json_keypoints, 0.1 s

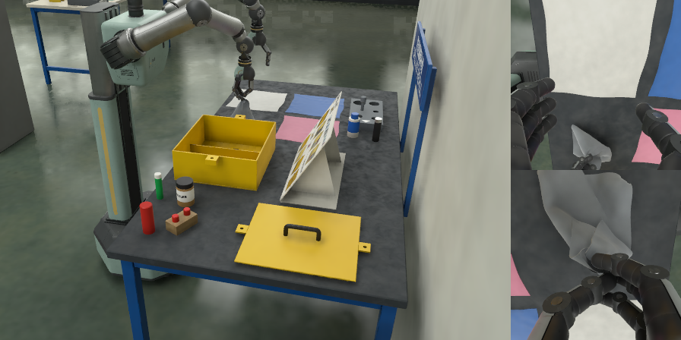R 503 81 119, -1 -1 -100, -100 5 1, 0, tips 0 13 138, 23 5 141, 0 24 148, -23 5 141. L 509 312 212, 0 0 -100, 100 -5 0, 90, tips 0 55 145, 23 -53 147, 0 -53 147, -23 -53 146. Base. Camera 969 -1943 912, -17 85 -49, 98 21 1
{"right": {"points": [503.4, 82.4, 239.3, 512.7, 80.8, 119.3, 492.7, 81.7, 119.4], "thumb": [0.0, 12.7, 137.6], "index": [23.0, 4.7, 141.4], "middle": [0.0, 24.1, 148.0], "ring": [-23.0, 4.6, 141.3]}, "left": {"points": [508.7, 312.1, 332.5, 563.8, 309.2, 212.6, 454.1, 315.2, 212.4], "thumb": [0.0, 55.0, 145.3], "index": [23.0, -52.8, 146.9], "middle": [0.0, -52.6, 146.5], "ring": [-23.0, -52.6, 146.5]}, "base": [0.0, 0.0, 0.000]}

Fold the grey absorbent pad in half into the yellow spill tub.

{"right": {"points": [503.0, 100.5, 218.2, 512.6, 99.3, 98.2, 492.7, 100.2, 98.3], "thumb": [0.0, 24.0, 127.9], "index": [23.0, 4.4, 141.3], "middle": [0.0, 1.1, 140.0], "ring": [-23.0, 5.0, 141.1]}, "left": {"points": [508.5, 328.0, 324.4, 563.9, 325.5, 204.6, 454.1, 331.4, 204.1], "thumb": [0.0, 54.9, 145.3], "index": [23.0, -53.2, 146.9], "middle": [0.0, -53.3, 146.9], "ring": [-23.0, -52.7, 146.7]}}
